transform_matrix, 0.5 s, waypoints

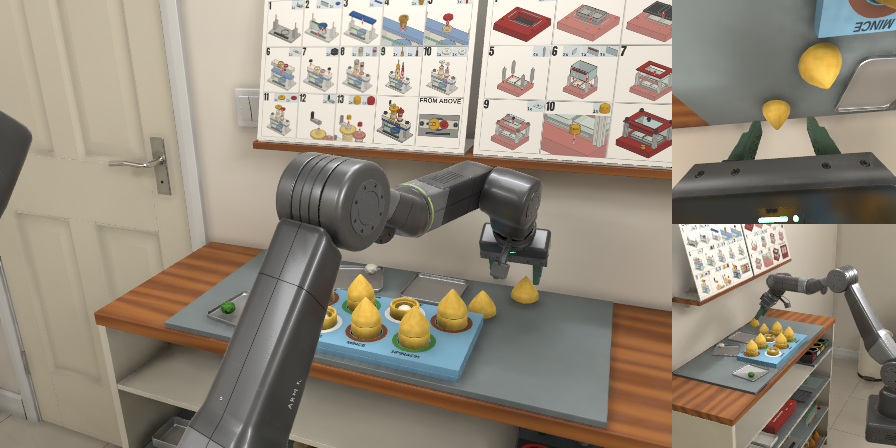R 729 -365 901, 54 -11 -84, 20 98 1, 60. Base. Camera -307 -278 1385, 91 22 -35, 22 -98 -4
matrix: -0.819 0.203 0.537 0.729 0.174 0.979 -0.106 -0.365 -0.547 0.006 -0.837 0.901; gripper: 0.060
base: 0.000 0.000 0.000

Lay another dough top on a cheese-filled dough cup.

matrix: -0.814 0.205 0.544 0.737 0.173 0.979 -0.111 -0.381 -0.555 0.004 -0.832 0.891
